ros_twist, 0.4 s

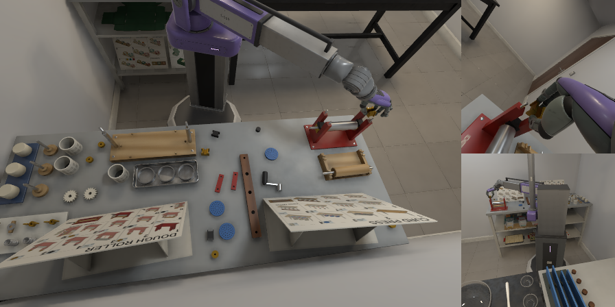R 376 787 1038, 9 29 -95, -28 93 25, 18, tips 16 32 121, 21 65 123, 4 65 123, -13 83 120, -27 84 106. Base. Camera 992 272 1705, -44 -1 -90, -16 98 7

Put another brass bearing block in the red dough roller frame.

twist: {linear: {x: -0.007, y: -0.003, z: -0.023}, angular: {x: -0.01, y: 0.01, z: 0.01}}
gripper: {position: 0.003}
thumb: {thumb_x: 0.000, thumb_y: 0.000, thumb_z: 0.000}
index: {index_x: 0.000, index_y: 0.000, index_z: 0.000}
middle: {middle_x: 0.000, middle_y: 0.000, middle_z: 0.000}
ring: {ring_x: 0.000, ring_y: 0.000, ring_z: 0.000}
little: {little_x: 0.000, little_y: 0.000, little_z: 0.000}
cmd_vel: {linear: {x: 0.000, y: 0.000}, angular: {z: 0.000}}
